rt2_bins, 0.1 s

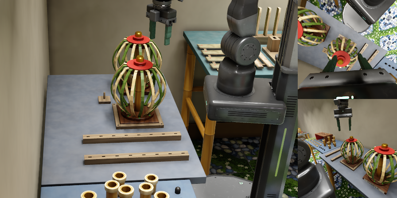R 376 74 1092, 0 0 -100, -71 71 0, 66. Base. Camera 410 1807 1742, 0 -89 -46, -100 -2 5

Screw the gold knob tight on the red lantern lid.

1 128 128 128 128 128 128 103 128 128 128
